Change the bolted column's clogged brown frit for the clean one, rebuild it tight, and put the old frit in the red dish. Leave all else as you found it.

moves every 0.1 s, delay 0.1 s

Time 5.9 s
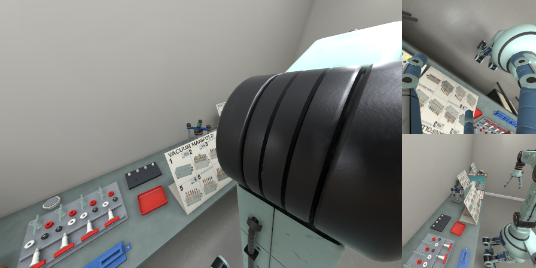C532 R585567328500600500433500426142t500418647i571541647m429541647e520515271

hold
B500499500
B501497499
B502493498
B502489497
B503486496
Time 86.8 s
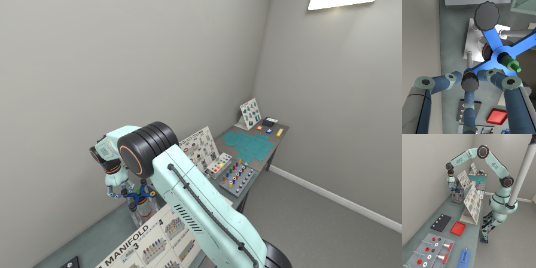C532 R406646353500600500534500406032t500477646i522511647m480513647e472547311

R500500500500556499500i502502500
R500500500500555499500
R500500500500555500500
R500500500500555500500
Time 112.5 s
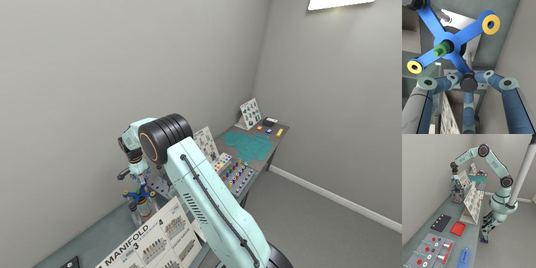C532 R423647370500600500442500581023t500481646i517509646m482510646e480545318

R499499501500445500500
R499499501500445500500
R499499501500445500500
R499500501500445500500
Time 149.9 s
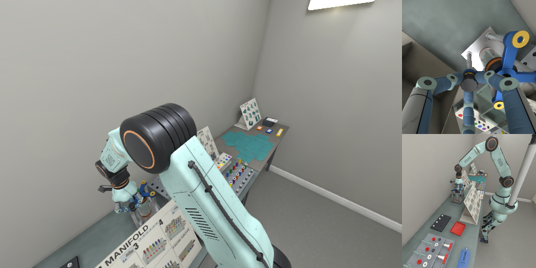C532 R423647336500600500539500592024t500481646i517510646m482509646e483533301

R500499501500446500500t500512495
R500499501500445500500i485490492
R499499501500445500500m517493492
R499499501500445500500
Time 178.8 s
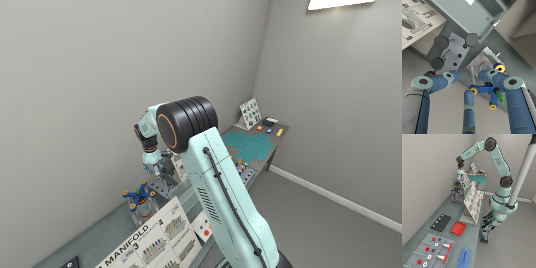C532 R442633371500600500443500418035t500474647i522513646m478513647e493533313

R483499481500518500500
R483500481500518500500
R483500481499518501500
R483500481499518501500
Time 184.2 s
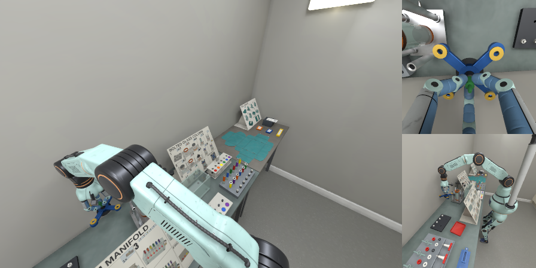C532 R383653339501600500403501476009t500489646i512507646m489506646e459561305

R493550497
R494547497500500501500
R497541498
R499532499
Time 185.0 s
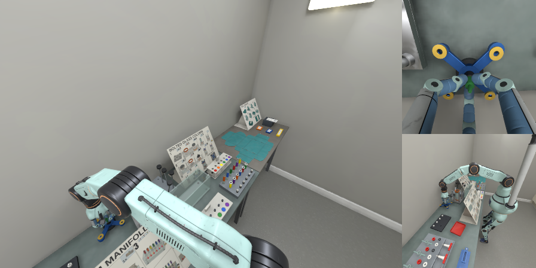C532 R380685338500600500403500476009t500489646i512507646m489506646e450582308

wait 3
R500501500t500507496i490495494m510494494
Rt500499500i499500500m501500500
Rt500498500i502501500m498501500
Rt500496500i503502500m497502500
Rt500489500i509505500m491505500
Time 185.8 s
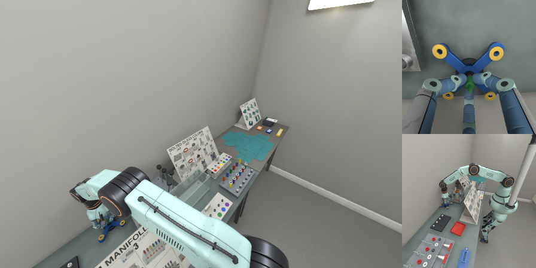C532 R380686338500600500403500476013t500487646i514508646m488507646e450582308

Rt500487500i512507500m488507500
Rt500490500i507504500m491505500
Rt500496500m496502500
hold
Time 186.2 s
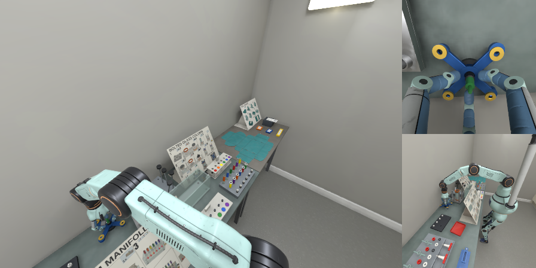C532 R380686338500600500403500476036t500474646i523513646m478513646e450582308

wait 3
R500494500
R500486500
R501477500
R503470499t500493500i506503500m494504500
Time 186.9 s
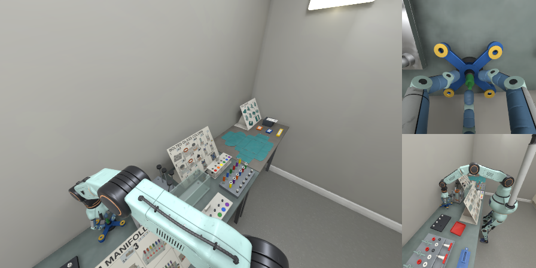C532 R380683338500600500403500476036t500474646i523513646m478513646e451580307

R510462498t500483500i514509500m485509500
R519457496
R526455499
R530457503
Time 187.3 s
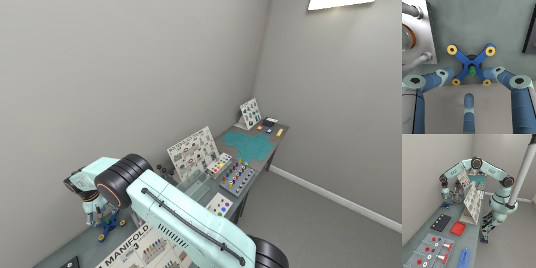C532 R384667337500600500403500476061t500461646i533519646m467519647e456566306

R534461508
R538467512
R543478516
R547490518
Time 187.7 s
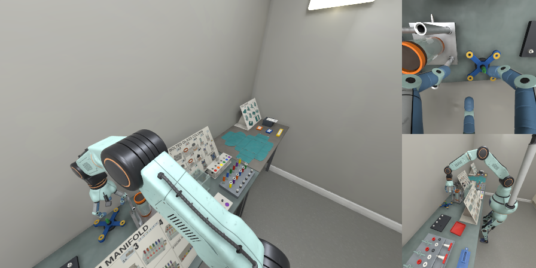C532 R399650340499600500403499476070t500457646i537522646m463522646e468548305

R545497521
R538499522
R528500520
R518500516
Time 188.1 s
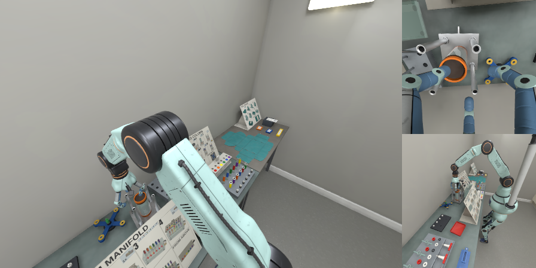C532 R418647349499600500403499476070t500457646i537522646m463522646e479539307

R508500509
R502500503
R500500500
hold
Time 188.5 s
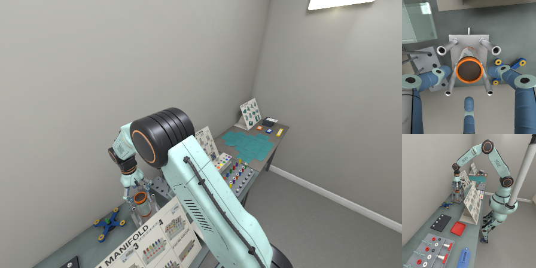C532 R423647353500600500403500476070t500457646i537522646m463522646e482538309

R500501500
R499508501
R498516501
R498520501
R498521500
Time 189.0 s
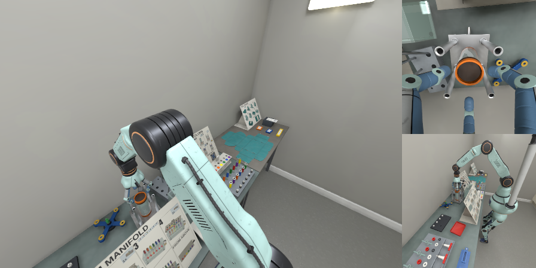C532 R422651353500600500403500476070t500457646i537522646m463522646e480540310

R500520500
R500517500
R500510500
hold
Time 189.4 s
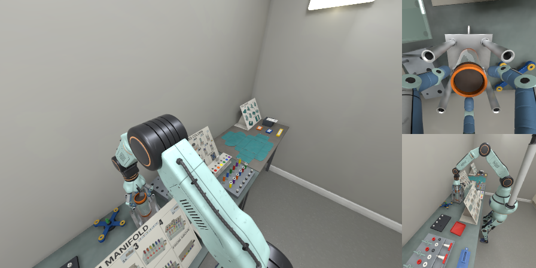C532 R422659353500600500403500476070t500457646i537522646m463522646e477544312

hold
Rt500504500i496497500m504497500
hold
Rt500505500
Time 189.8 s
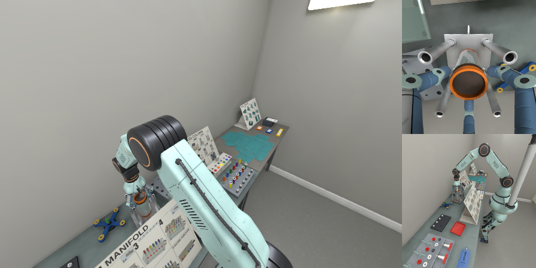C532 R422660353500600500403500476066t500459646i535521646m464521646e477544313

Rt500504500i496498500m504498500
Rt500504500i496498500m504498500
Rt500504500m504498500
Rt500499500i501500500m504498500
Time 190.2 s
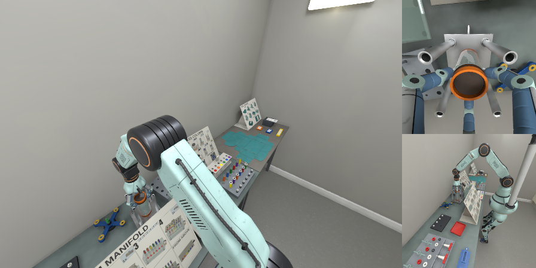C532 R422660353500600500403500476058t500463646i532519646m469518646e477544313

Rm504498500
Rm504498500
Rt500503499i497498499m502499499
Rt500507499i492495498m506497498
Rt500511498i488493497m510494496
Ri488493497m511494496
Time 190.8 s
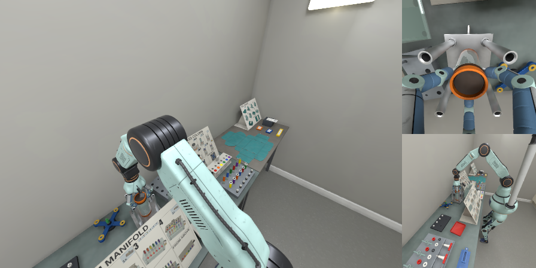C532 R422660353500600500403500476055t500463646i532519646m472516646e477544313

hold
Rt500508498
hold
Rm510494497
hold
R500496500
R500492500
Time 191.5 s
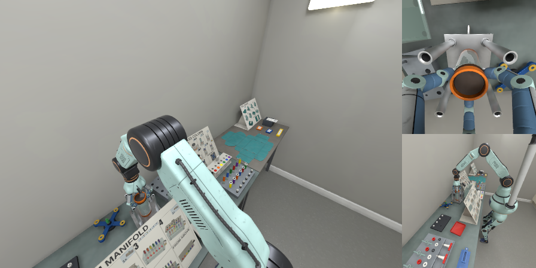C532 R422660353500600500403500476054t500464646i531518646m472516646e477544313

R500489500
R500487500
R499480499
R497474496
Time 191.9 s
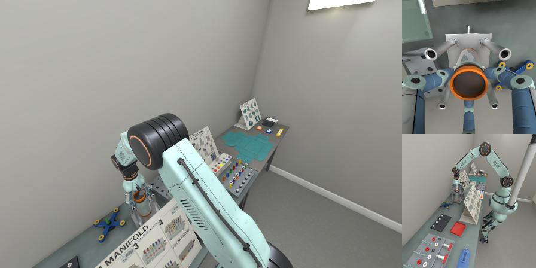C532 R422656353500600500403500476054t500464646i531518646m472516646e478542312

R489477483500497500500
R479484469500494500500
R473493461500493500500
R470500459500492500500
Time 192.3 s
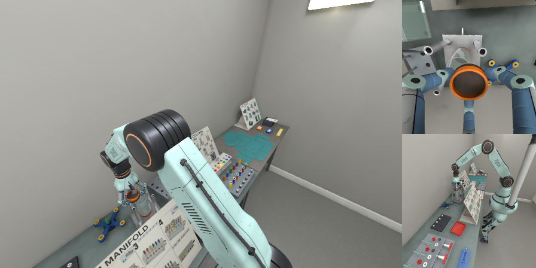C532 R417647346500600500404500472054t500464646i531518646m472516646e479538306

R471509459499492500500
R473517460499492500500
R475525463500492500500i489495497m510495497
R477531466500492500500
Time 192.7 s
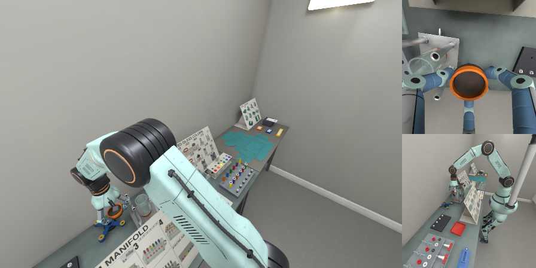C532 R405650328500600500408500460054t500464646i531518646m472516646e472541299

R479535469499492500500
R480537471499492501500
R481539472500492501500
R482540474500492501500
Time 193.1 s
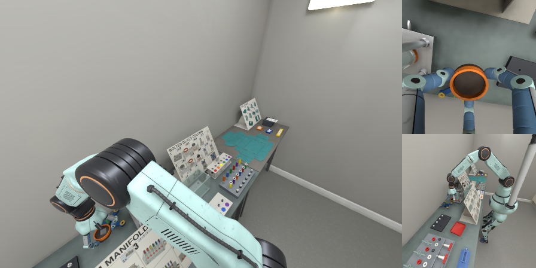C532 R395665314501600500414501449054t500464646i531519646m472516646e461551295

R484541476500492501500
R486539479500493500500
R491535486500493500500
R495529492500492501500
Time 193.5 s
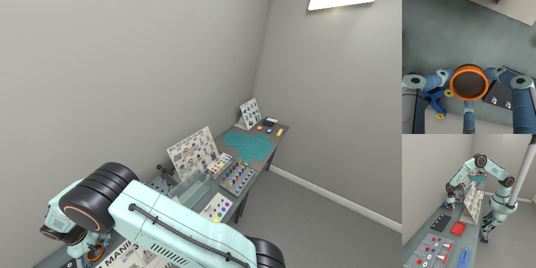C532 R387683303501600500420501439054t500464646i531519646m472516646e452564291

R498520497500492501500
R500512499500492500500
R500509500500492500500
R500507500500492501500
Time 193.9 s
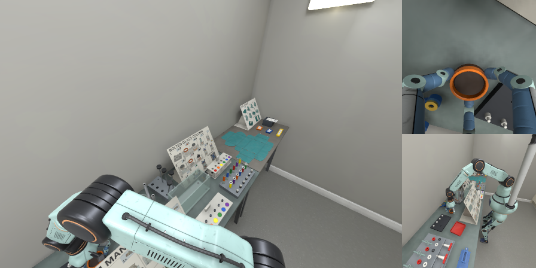C532 R386693301501600500428501430054t500464646i531519646m472516646e448571290

R500504500
hold
hold
Rt500504499i495497499m506498499
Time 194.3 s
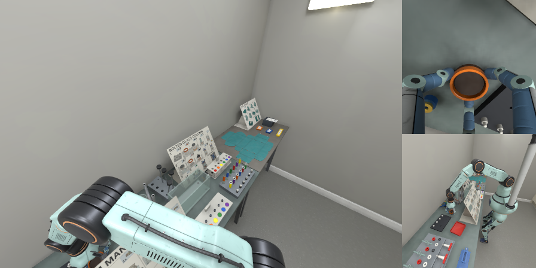C532 R386695301500600500434500425054t500464646i531519646m472516646e448572290

Rt500499500i500500501m501500500
Rt500498500i502501500m498501500
Rt500496500i503502500m496502500
Rt500494500i506503500m492505500
Rm492504500
Ri503501500m495503500
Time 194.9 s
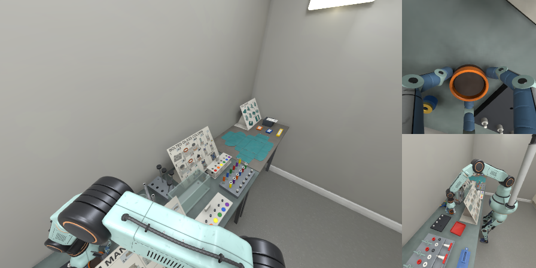C532 R386695301500600500433500425062t500460646i534521646m468518646e448572290

hold
Ri500499500
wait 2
R500494500
R500488500
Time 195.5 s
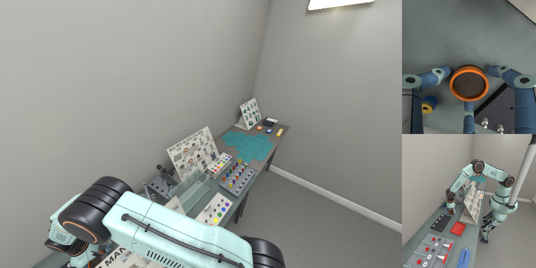C532 R386695301500600500433500425070t500457646i537522646m463521646e448572290

R500481501
R500474501
R501466504
R502460509
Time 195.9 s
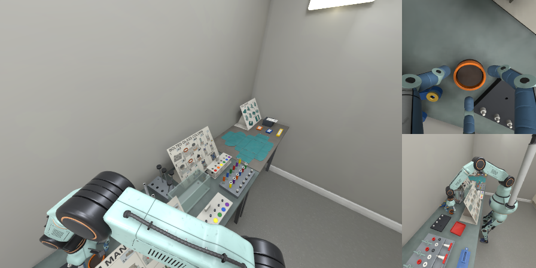C532 R386685301499600500433500425070t500457646i537522646m463521646e452564290

R503458518
R504460526
R505463531
R506465533
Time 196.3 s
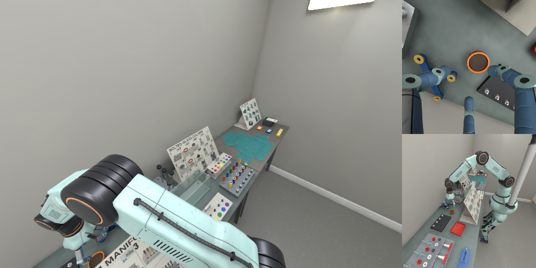C532 R387669309499600500433500425070t500457646i537522646m463521646e457556292

R506468531
R505473527
R503479522
R502485516
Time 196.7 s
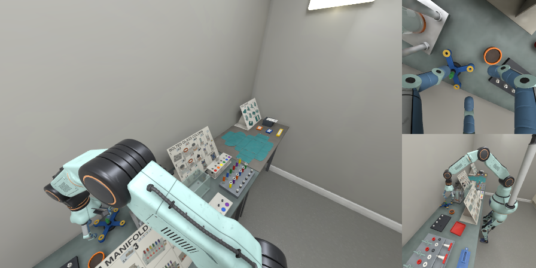C532 R390655322499600500433500425070t500457646i537522646m463521646e462550297

R501492508
hold
hold
hold
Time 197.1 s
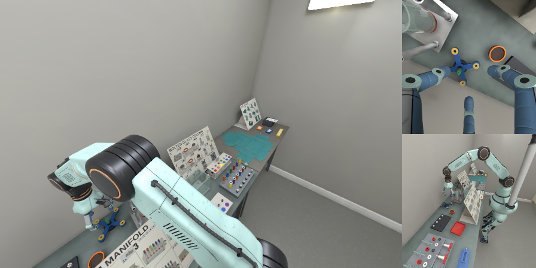C532 R391650326500600500433500425070t500457646i537522646m463521646e464549299

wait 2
R501501500
hold
R500500500
hold
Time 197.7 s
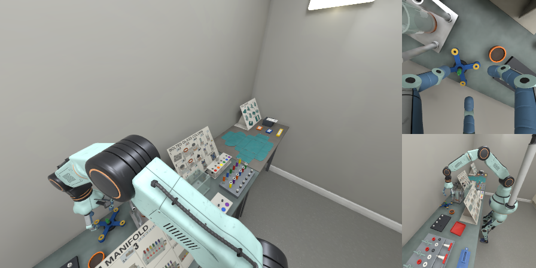C532 R391651326500600500433500425070t500457646i537522646m463521646e464549299

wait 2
B500501500
B500503500
B500505500
B500507500
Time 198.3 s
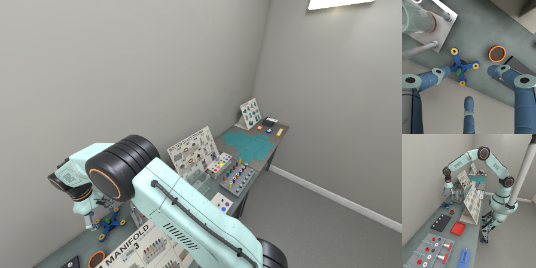C532 R391651326500600500433500425070t500457646i537522646m463521646e464549299

B500509500
B500511500
B500513500
B499515500
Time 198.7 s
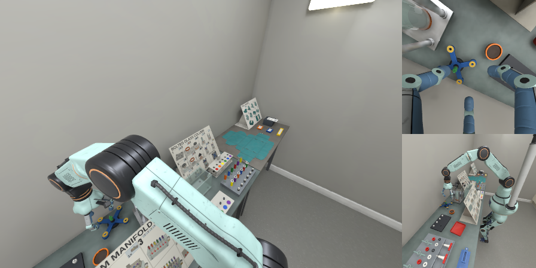C532 R391651326500600500433500425070t500457646i537522646m463521646e464549299

B499517500
B500519500
B500521501
B500522501
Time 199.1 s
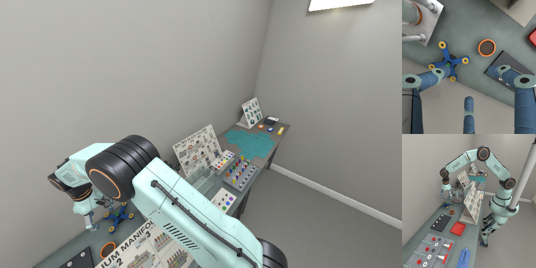C532 R391651326500600500433500425070t500457646i537522646m463521646e464549299

B500524500
B499526500
B499527500
B499529500
